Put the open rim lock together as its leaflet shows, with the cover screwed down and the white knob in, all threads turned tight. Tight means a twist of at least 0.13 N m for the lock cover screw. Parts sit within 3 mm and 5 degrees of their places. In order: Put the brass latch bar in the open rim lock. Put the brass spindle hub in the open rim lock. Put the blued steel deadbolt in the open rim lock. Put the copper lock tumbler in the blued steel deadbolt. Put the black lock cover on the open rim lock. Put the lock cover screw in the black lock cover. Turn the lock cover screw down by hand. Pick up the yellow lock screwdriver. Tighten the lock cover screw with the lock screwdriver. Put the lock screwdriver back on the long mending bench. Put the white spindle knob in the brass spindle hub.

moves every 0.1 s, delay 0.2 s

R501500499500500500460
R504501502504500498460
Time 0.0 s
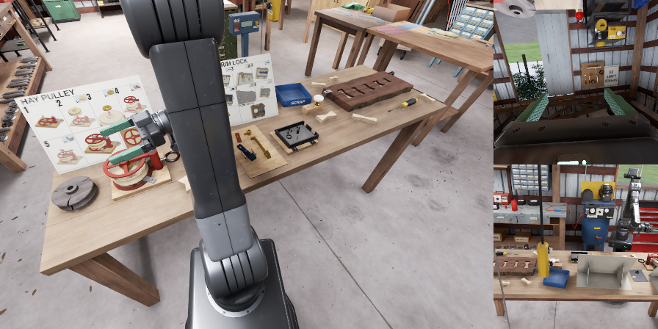C547 R409588352417507444556501417110e477511327

R508504506510501494460
R515507511518501488460
R523511516526501483460
R528514520532501479460
R531514524536499476475
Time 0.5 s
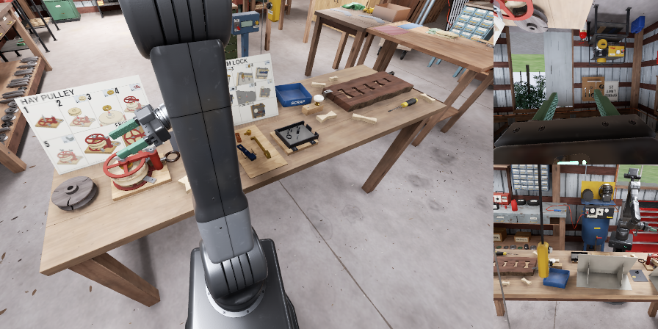C547 R414591356419528449556510418059e479509322

R533514526537498474500
R534513527536497473500
R537512529535496472500
R539511531535494471500
R542511534532491472500
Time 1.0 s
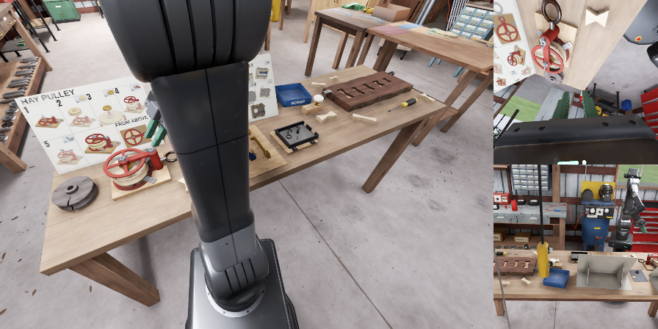C547 R431598370447583484569531434024e486505302

R546512536528488474500
R549514538522486478500
R549516537514484482500
R548518535508483487500
R547518534505483490500
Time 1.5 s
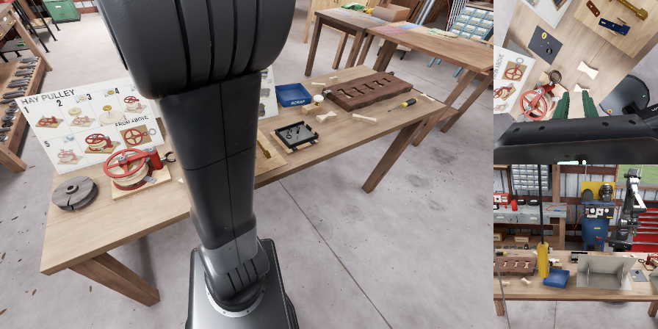C547 R456605389487596524592521466024e488505296

R546518533503482492500
R545519533501482494500
R545521532501482496500
R544521532501482498500
R544521531500482498500
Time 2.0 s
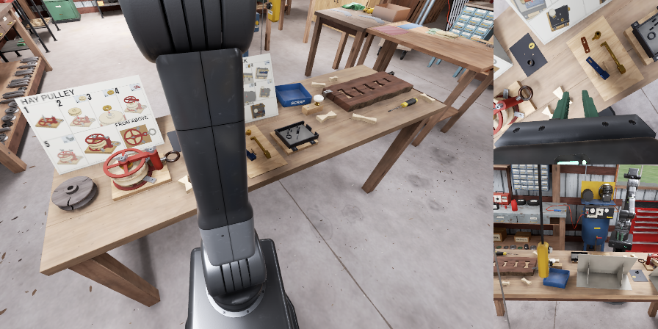C547 R480615407492596527600508500024e485506312

R543523531500482499500
R540528529501483499500
R536535526503485498500
R529539521503489498500
R521540515503492497500
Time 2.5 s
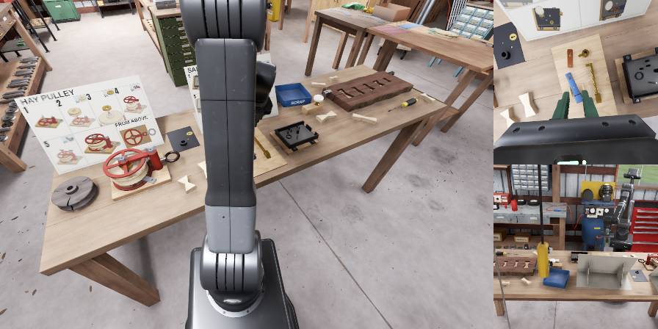C547 R503628424485596525594506533024e491514336

R513534509503495497500
R506524504503498498500
R503513501502499498500
R501505499
hold
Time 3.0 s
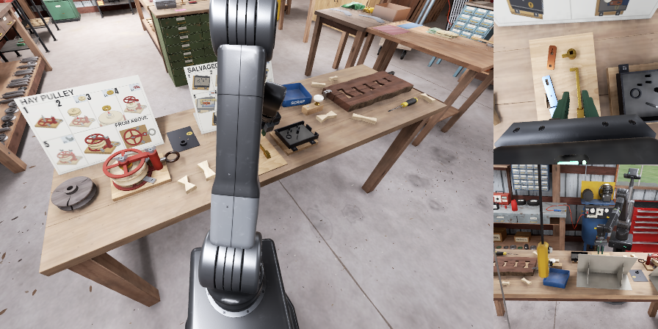C547 R512646430486595528590501543024e497523353

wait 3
R499498499
hold
R499499498
hold
hold
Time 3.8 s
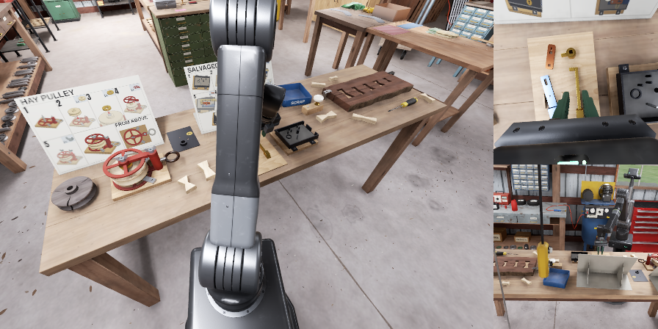C547 R512646430487595528590500544024e497523353

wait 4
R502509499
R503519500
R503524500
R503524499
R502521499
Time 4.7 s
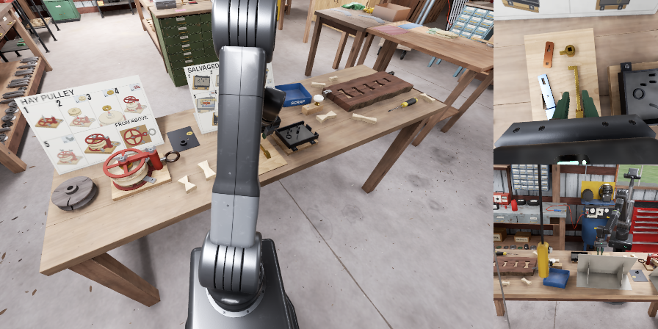C547 R512651430487595528590500544024e497525356

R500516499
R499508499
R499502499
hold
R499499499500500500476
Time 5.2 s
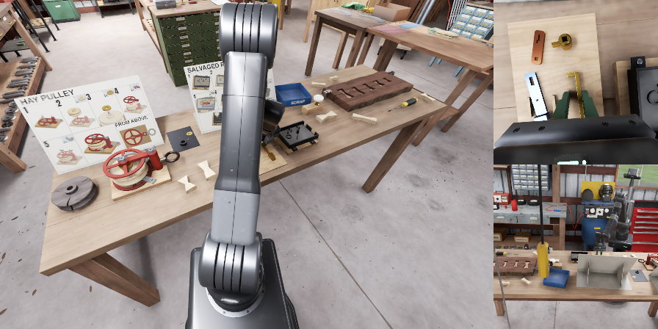C547 R513661430487595528590500544024e499530362

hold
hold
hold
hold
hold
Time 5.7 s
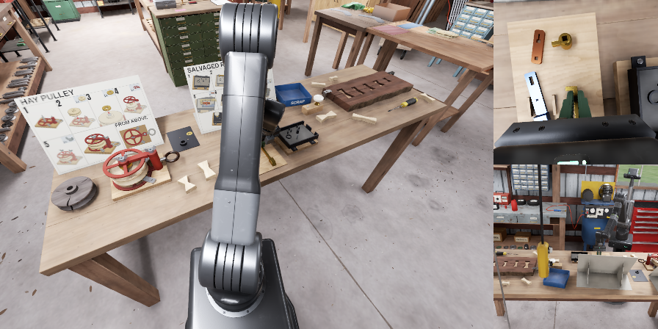C547 R513661430487595528590500544007e498530362

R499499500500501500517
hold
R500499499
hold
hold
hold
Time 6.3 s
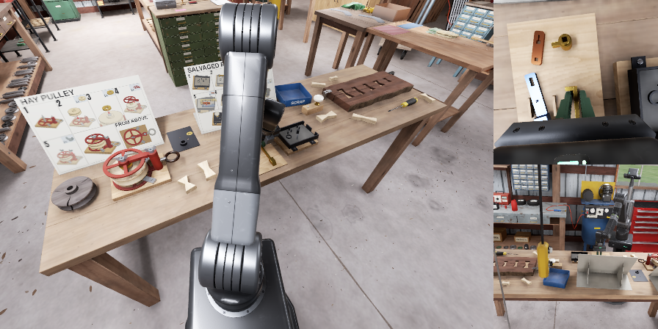C547 R513661430487595528590500543024e499530362

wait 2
R499489499
R500480497
R506481486
R512489475499500500500
R512495474
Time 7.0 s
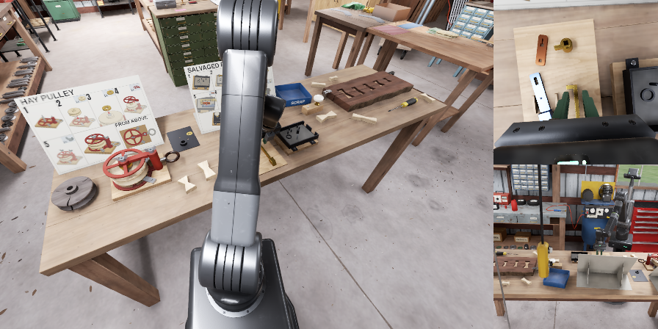C547 R514656429487595528590500543024e498528359

R508499480
R504500490
hold
R500499499
hold
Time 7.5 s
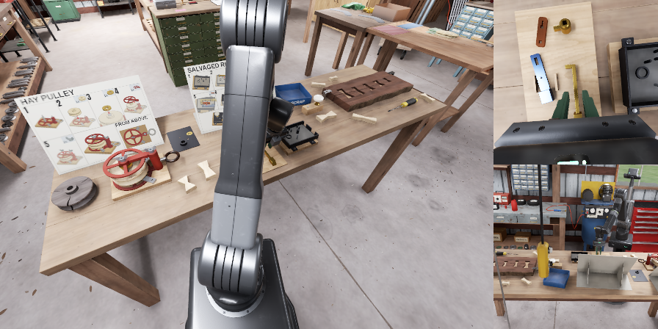C547 R518654420487595527590500543024e501524353

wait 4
R499507499
R499514499
R499516499
R500513499
R500507498
R500502498
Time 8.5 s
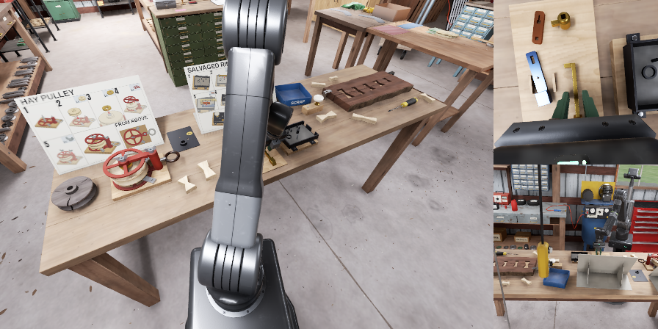C547 R518659420487595527590500543024e501526357

hold
R499500499500500500476
hold
hold
hold
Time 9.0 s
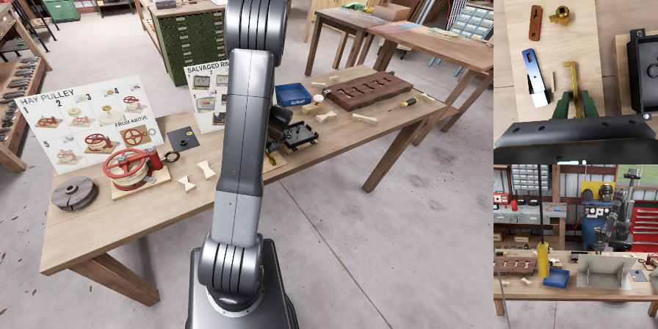C547 R518661420487595527590500543024e502527358

hold
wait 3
R500488499
R501476500500500499500
R504465503500496497500
R509459508501490494500
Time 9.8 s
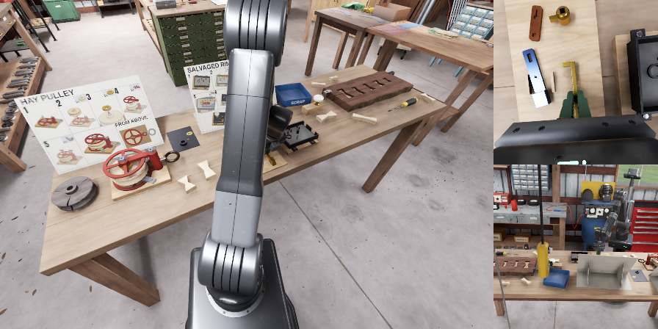C547 R518660420487595527590500543007e501526357

R518465517501481489500
R526477525501472484500
R531487530501467483500
R532490531500466485500
R531493530499465488500
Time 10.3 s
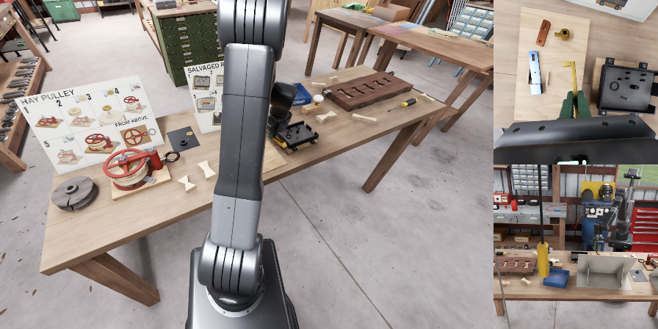C547 R526643427495597525574486566007e501522351

R530495529497464491500
R527499527494465497500
R525503525490466502500
R522506522488468508500
R520508520487470512500
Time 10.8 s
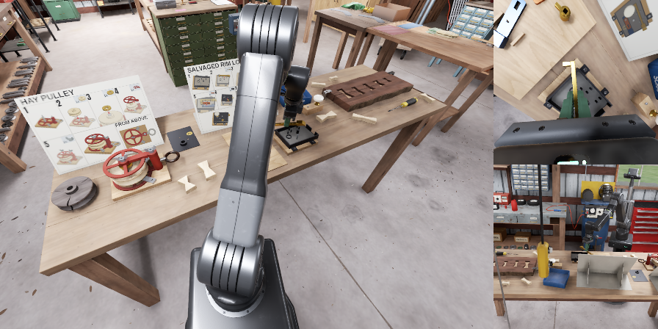C547 R542640444497598519514482597007e508532363

R518512518489472513500
R515516515491476512500
R510517509495485507500
R504515503499493503500
R500507500
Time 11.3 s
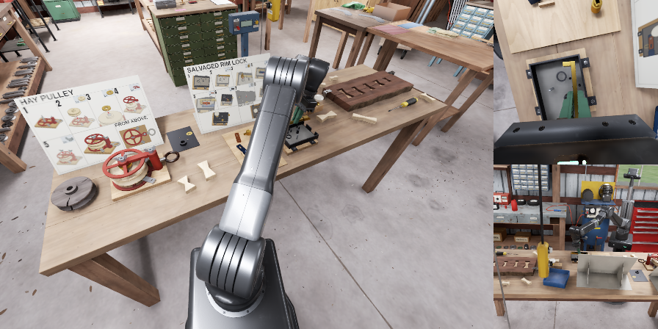C547 R553646454475596490462500592007e522564383

hold
hold
hold
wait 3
R499502498
R498506498500499499500
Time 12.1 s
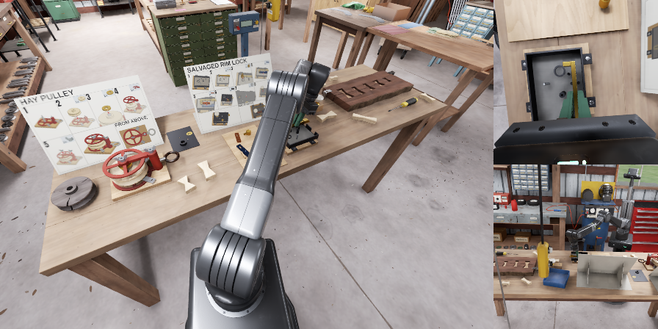C547 R554651456473595487456500590007e524570386

R498509499
R498510499
R499511499
R499510499
R499508499
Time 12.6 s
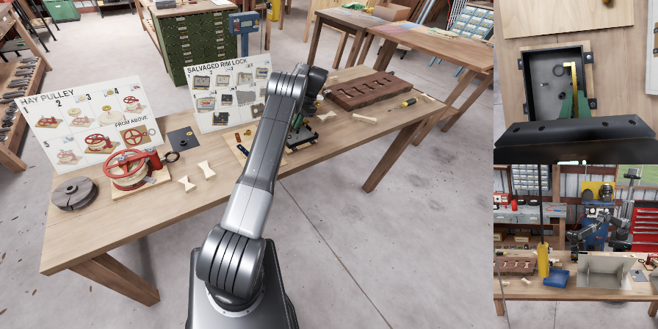C547 R554655456475596487456501590007e524571386

hold
hold
hold
R499501499500500500510
R499501499500500500506
R499500499501500499500
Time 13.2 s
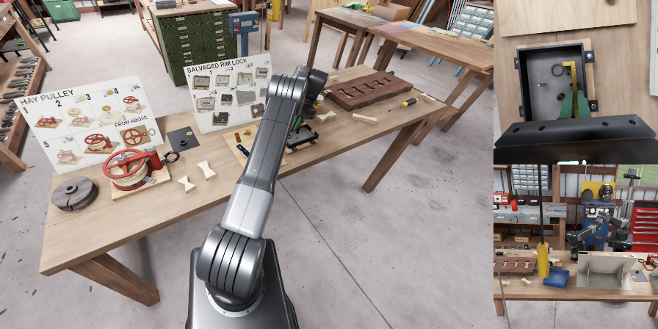C547 R554657455473595486455500589007e524573387

hold
hold
hold
R500498499
R500490499
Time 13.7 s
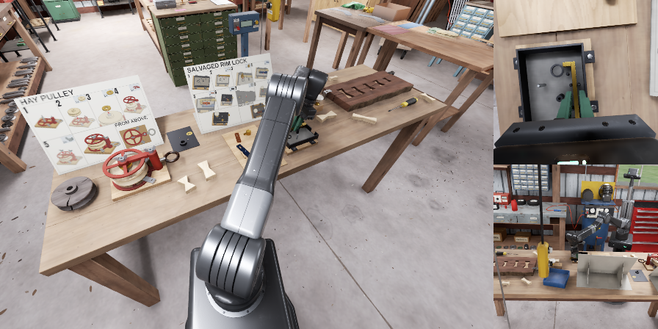C547 R554657455473595487455500589013e524573387

R499481499
R494471499503500497500
R488468500508500494500
R477476501514500489500
R469488501519501485500
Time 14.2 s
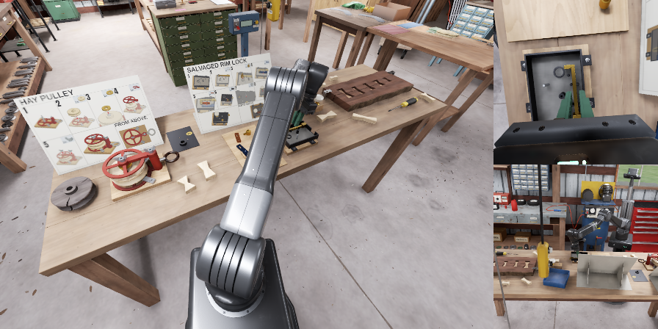C547 R553648455476597490455498589013e523567384

R462493499520500484527
R456495496517499486500
R451497494512499490500
R447499492504499496500
R446501491495498500500
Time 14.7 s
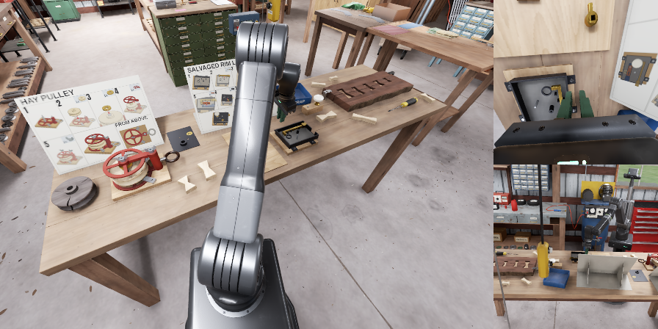C547 R534643456501598521453482586013e505539371

R446503493487498501500
R449506495485498502500
R458514497487499502500
R471519497491499501500
R485518498
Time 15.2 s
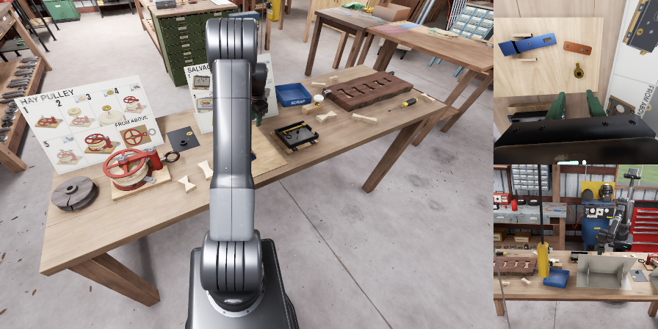C547 R506645452501600506450495586040e490538370

R494512498
R499505498
R500501499
hold
R500500499499500500500
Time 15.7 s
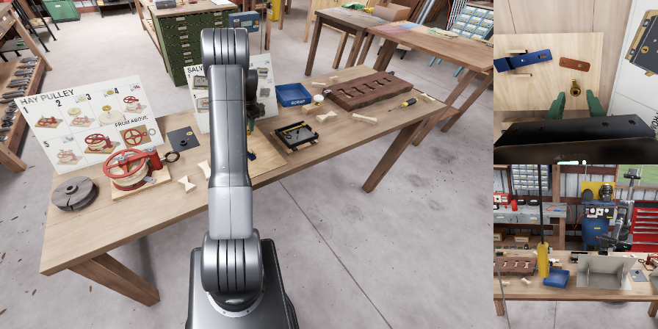C547 R500653452500600500449500586040e486543375

hold
R500499499500500500500
hold
hold
hold
hold
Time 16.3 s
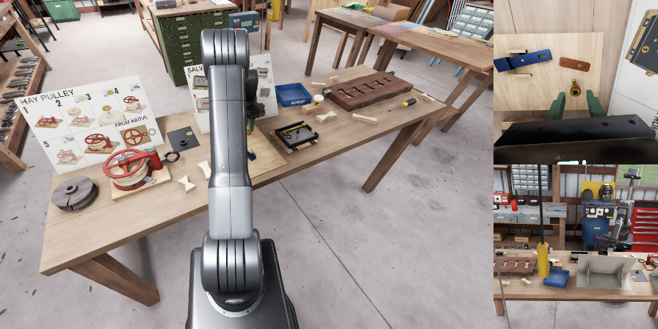C547 R500653452500600500449500586040e486543375

R500507499500498500500
R500514499500497500500
R501517499500497500500
R500513499
R500508499
hold
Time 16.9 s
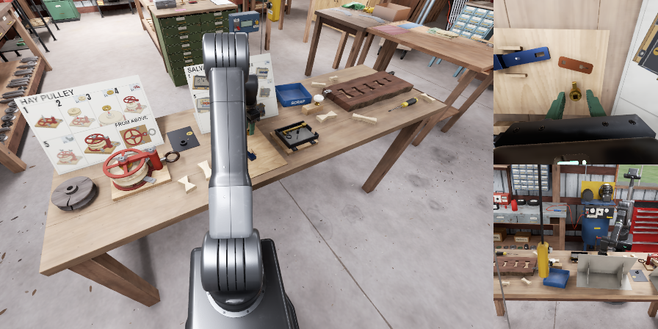C547 R500658452500600499446501584040e486546377

R500499499
R500498499501500500460
R500499499
hold
hold
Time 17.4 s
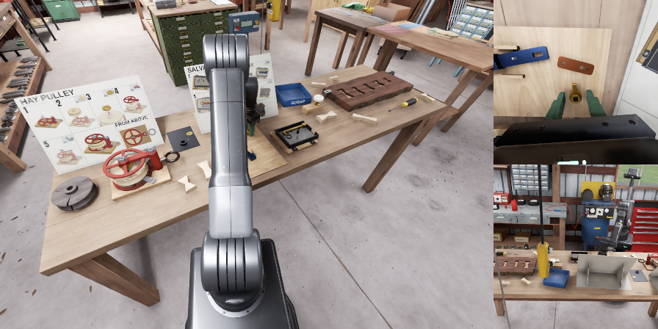C547 R500660452500600500446500584040e486546378

hold
hold
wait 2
R500489499
R501477498500502500500
R505465497502506500500
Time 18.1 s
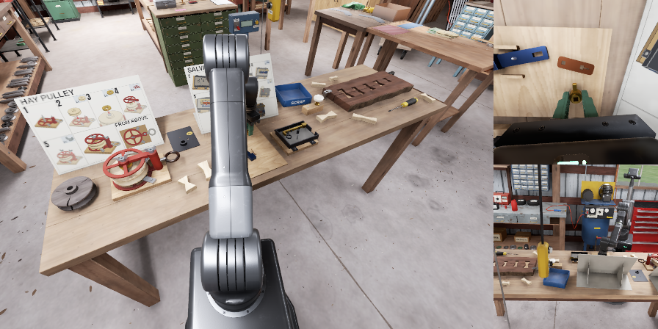C547 R500660452500600500446500584023e486546378

R512460496504512500500
R522468494508521500500
R531481493511529500500
R535490493510533502500
R535494493509535503500
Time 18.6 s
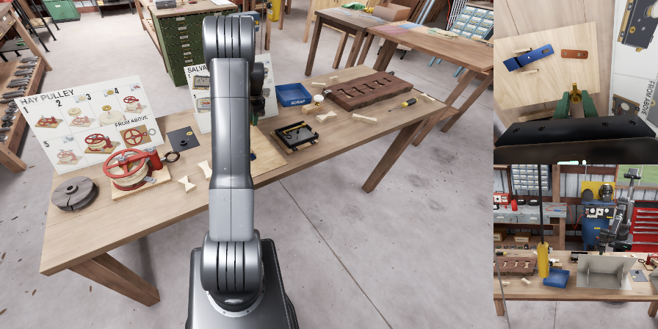C547 R507643450501600509468492595023e489536369

R534498495506536504500
R533498496503536505500
R533500495499535505500
R533501493496535506500
R533502492493535506500
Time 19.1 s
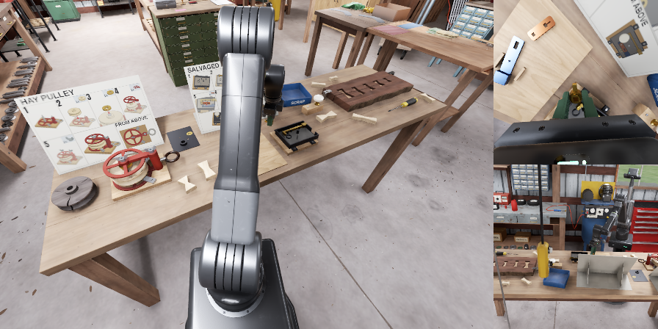C547 R526641448504598518535481592023e497532364

R532503491491534506500
R529510491491531504500
R524517492492527503500
R515519495496518501500
R507516497499508500500
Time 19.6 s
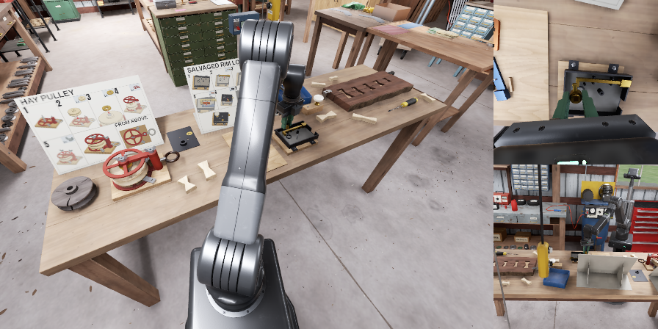C547 R543645444501600502583498555023e507538369

R501508497500503500500
hold
hold
hold
hold
hold
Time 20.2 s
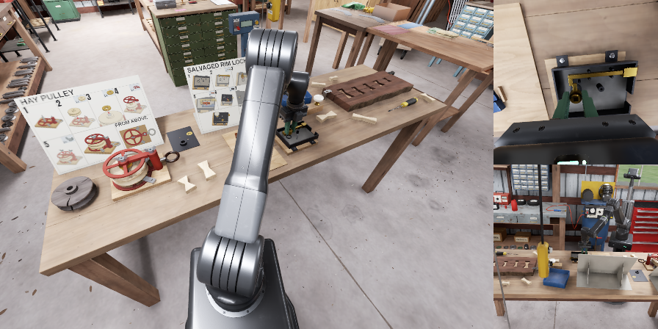C547 R546651442500600500590500544023e511543372

hold
R500504500500499500500
R500509500500498500500
R500511499
R499509498
R499505499
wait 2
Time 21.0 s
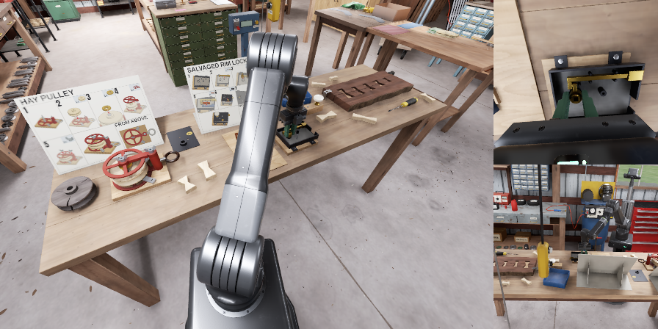C547 R546656442500600500589500546023e511545374

R499500499500500500510
R499500499500500500509
hold
hold
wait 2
R500497499
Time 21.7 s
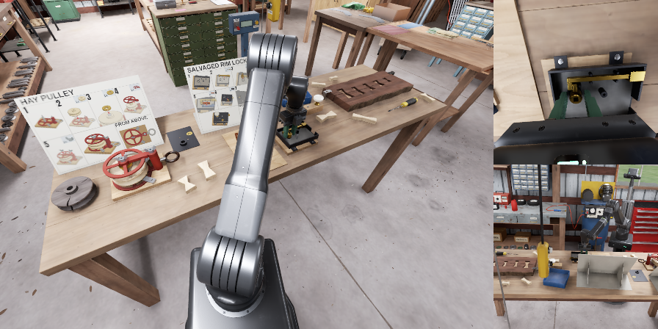C547 R546656443500600499589500546032e511545374

R500489499
R497479498501500500500
R488472493505499499500
R477472486509497497500
R465479478513496496500
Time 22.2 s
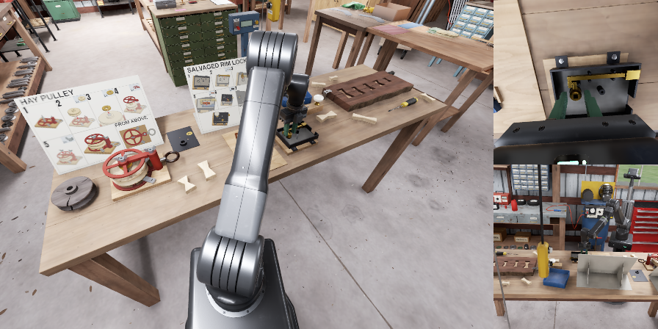C547 R546652442500600500589500546032e511543372

R456490472514495495510
R452496469508495497500
R451499467501495500500
R451502465493494502500
R452506464487494503500
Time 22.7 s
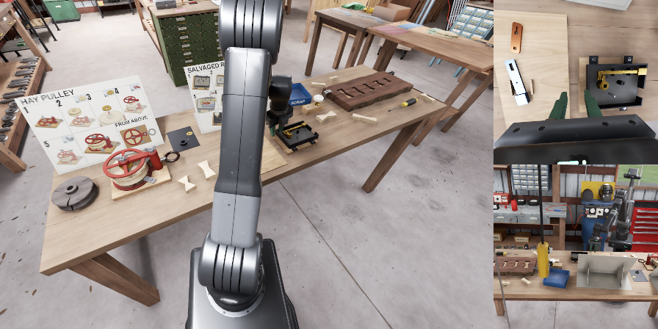C547 R527643431506598519585485551032e498525355

R460515469486496503500
R470523476489497502500
R482524486494498502500
R492518493497499501500
R497509497
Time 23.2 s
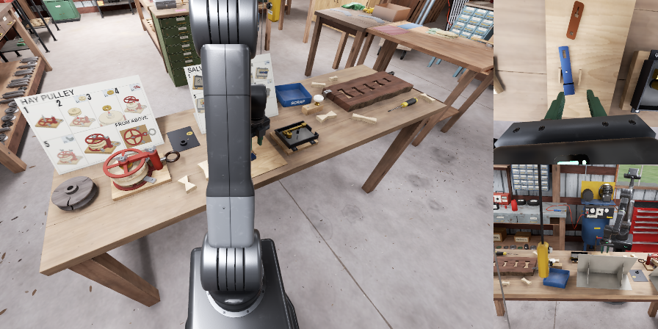C547 R504650415501600502580498560042e489523353

hold
hold
hold
hold
hold
hold
